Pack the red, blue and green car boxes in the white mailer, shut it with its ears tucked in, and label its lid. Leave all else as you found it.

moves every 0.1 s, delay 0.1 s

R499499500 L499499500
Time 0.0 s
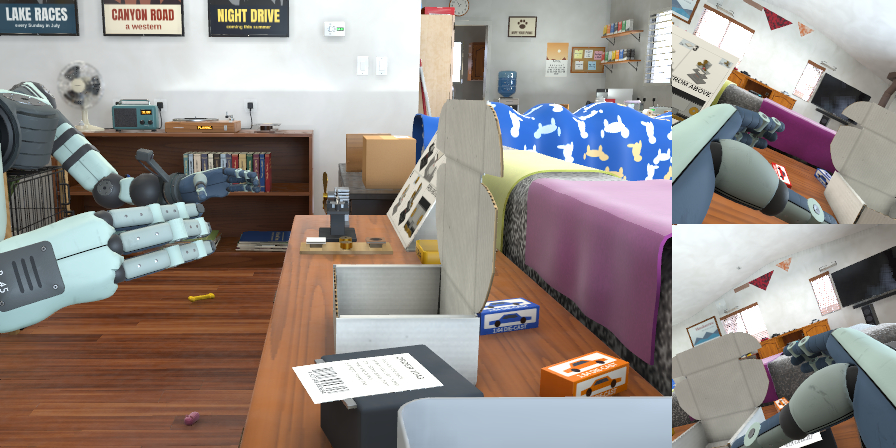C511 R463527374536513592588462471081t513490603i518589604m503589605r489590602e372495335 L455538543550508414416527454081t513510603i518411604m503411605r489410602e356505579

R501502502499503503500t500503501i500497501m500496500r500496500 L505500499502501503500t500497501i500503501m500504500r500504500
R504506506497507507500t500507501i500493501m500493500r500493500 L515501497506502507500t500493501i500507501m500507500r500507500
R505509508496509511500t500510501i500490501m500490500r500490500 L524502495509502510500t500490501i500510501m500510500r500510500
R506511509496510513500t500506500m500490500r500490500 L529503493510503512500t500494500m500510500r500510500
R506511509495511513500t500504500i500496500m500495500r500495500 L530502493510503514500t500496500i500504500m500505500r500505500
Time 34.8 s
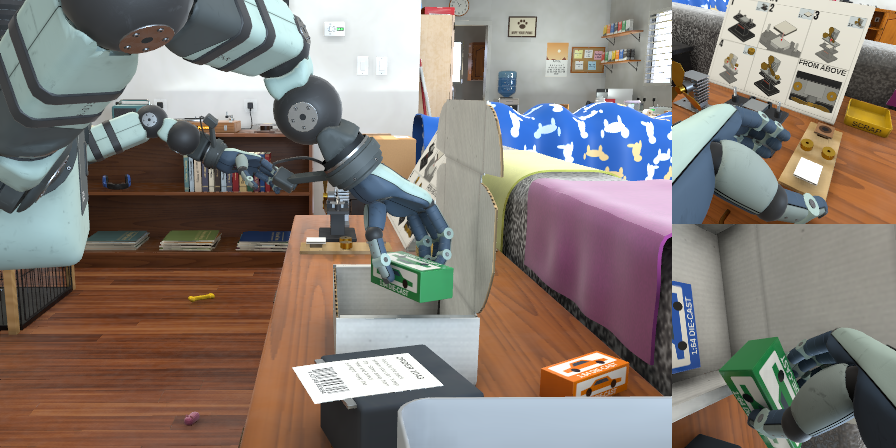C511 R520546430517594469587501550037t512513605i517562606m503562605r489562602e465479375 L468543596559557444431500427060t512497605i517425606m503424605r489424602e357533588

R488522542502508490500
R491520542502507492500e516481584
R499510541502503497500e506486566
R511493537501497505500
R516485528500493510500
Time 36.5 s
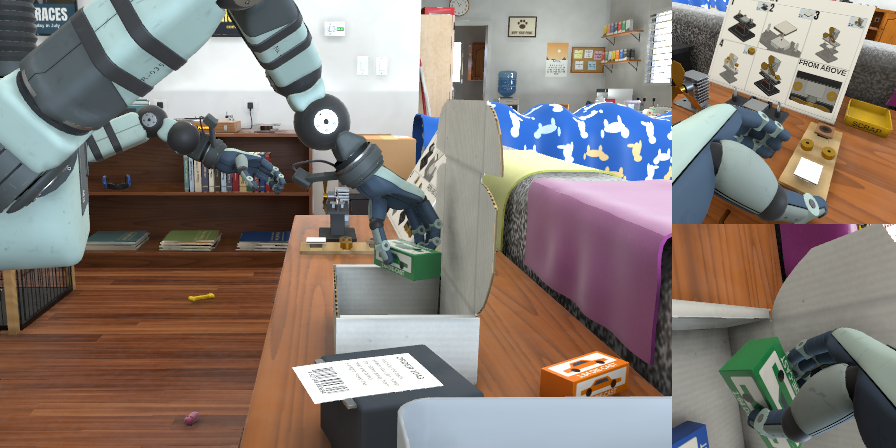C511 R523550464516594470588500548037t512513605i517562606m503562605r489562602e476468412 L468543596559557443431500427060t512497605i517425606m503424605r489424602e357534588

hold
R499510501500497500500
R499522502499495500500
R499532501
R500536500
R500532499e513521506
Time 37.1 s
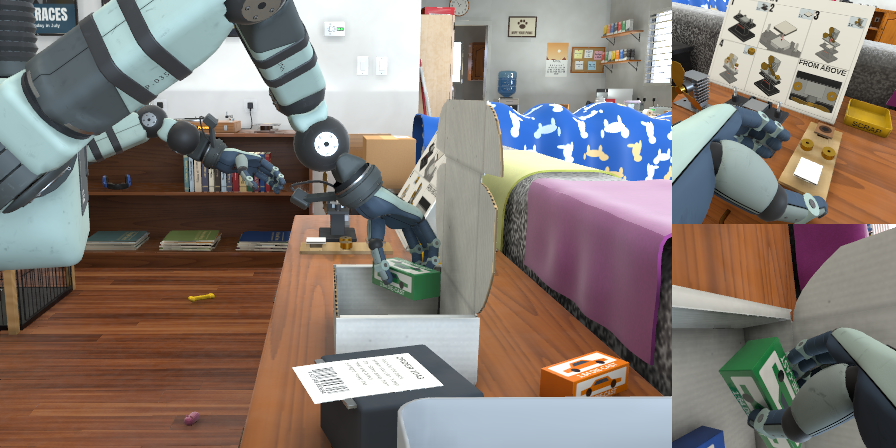C511 R523559465517594470585501552037t512513605i517562606m503562605r489562602e479472414 L468543596559557443431500427060t512497605i517425606m503424605r489424602e357534588

R499525499
R499518499
R499513499t501516497i500491498m501494498r500499500
R499507499t500506500i500497500m500498500
Rt500499500i500501500m500501500r500501500
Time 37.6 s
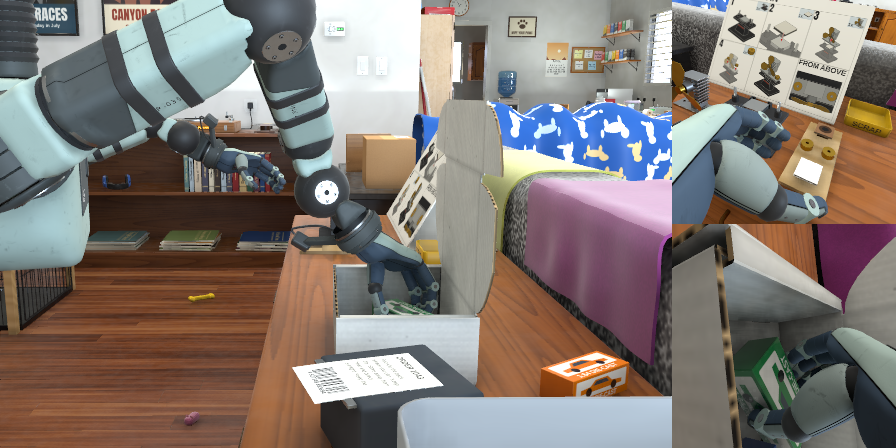C511 R523573465518594470585501552037t512512605i517562606m503562605r489562602e484480417 L468543596560557443431500427060t512497605i517425606m503424605r489424602e357534588

hold
Ri500501500m500501500r500501500
Rt500500499i500501500m500501500r500501500
Rt500498500i500503500m500503500r500503500
Rt500495500i500507500m500506500r500507500
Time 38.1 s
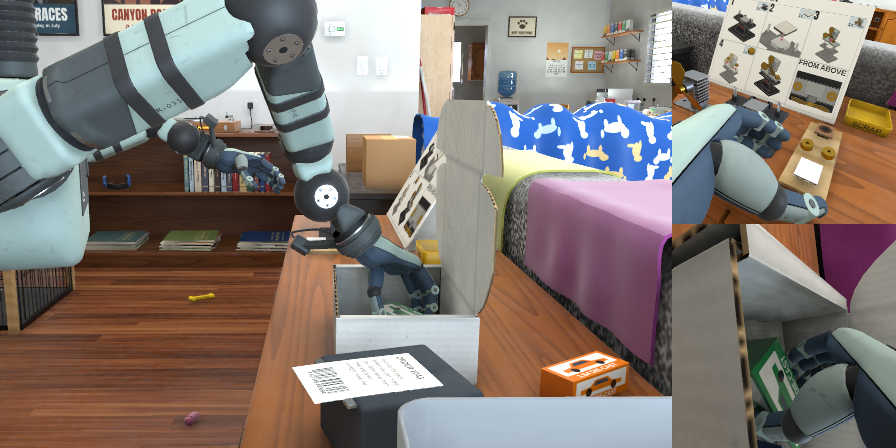C511 R523573465518594470585501552042t512510604i517564606m503564605r489563602e484481417 L468543596560557443431500427060t512497605i517425606m503424605r489424602e357534588

Rt500496500
Rt500499500i500503500
Rt500502500
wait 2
R499488499
R499476499t500501500
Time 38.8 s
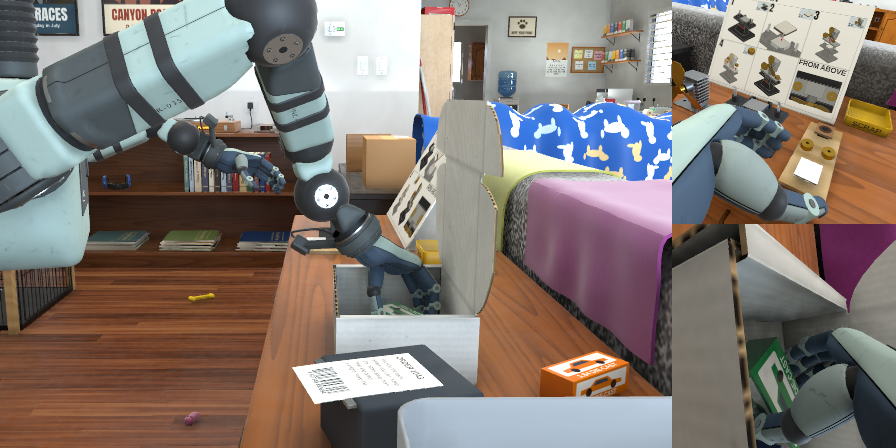C511 R523573465518594470585501552049t512508604i517570606m503569605r489570602e484481417 L468543596559557443431500427060t512497605i517425606m503424605r489424602e357534588

R499467499
R499461498501500500500t500499500i500502500m500502500r500502500
R498460492503501500500t500495500i500505500m500506500r500506500
R497463484506503501500t500494500i500506500m500506500e486487468
R496472475511505501500
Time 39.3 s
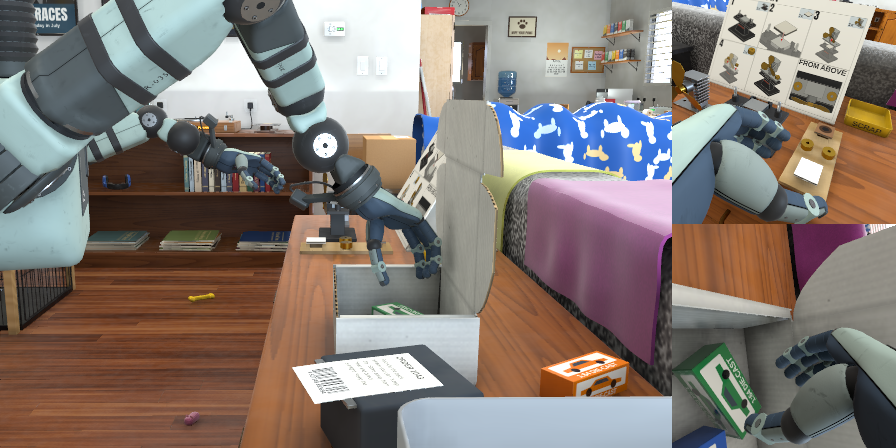C511 R523555464518594472586499552052t512507604i517572606m503571605r489572602e477471411 L467543596560557443431500427060t512497605i517425606m503424605r489424602e357534588

R495482467514507502500
R495487462515507502500
R496488460516507502500
R497488457516507502500
R497489455515507503500
